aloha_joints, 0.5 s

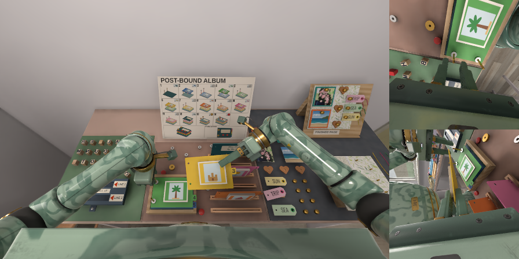R joints 24 35 -38 96 134 -99 14, 327 -93 979, -38 81 -45, 51 -22 -83, 9. L joints 18 29 -47 119 82 -134 16, 306 150 904, 0 0 -100, -100 -1 0, 25. Torso joints 445. Base. Head 0 54. Camera 107 0 1472, 58 0 -81, 0 -100 0
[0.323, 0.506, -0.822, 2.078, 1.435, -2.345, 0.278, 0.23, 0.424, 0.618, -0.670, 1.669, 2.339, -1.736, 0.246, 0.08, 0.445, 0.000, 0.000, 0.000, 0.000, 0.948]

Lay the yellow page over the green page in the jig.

[0.300, 0.452, -0.826, 2.262, 1.393, -2.313, 0.349, 0.78, 0.459, 0.517, -0.798, 1.526, 2.393, -1.712, 0.456, 0.00, 0.445, 0.000, 0.000, 0.000, 0.002, 0.947]
